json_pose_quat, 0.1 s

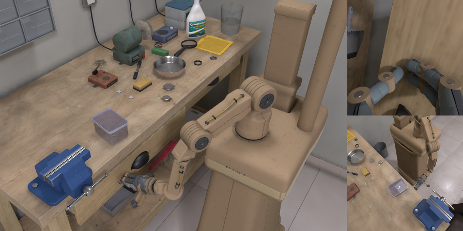R 332 -341 29, 6 -92 -38, 30 -35 89, 3, tips 0 -9 122, 10 8 123, -10 8 123. Camera 913 281 1007, -64 -44 -63, -57 82 -1
{"arm": {"position": [0.332, -0.341, 0.029], "rotation": [0.553, 0.819, 0.143, -0.059], "gripper": 0.003, "thumb": [0.000, -0.009, 0.122], "index": [0.010, 0.008, 0.123], "middle": [-0.010, 0.008, 0.123]}}

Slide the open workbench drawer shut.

{"arm": {"position": [0.331, -0.377, 0.030], "rotation": [0.563, 0.815, 0.128, -0.038], "gripper": 0.007, "thumb": [0.000, -0.010, 0.122], "middle": [-0.010, 0.016, 0.125]}}
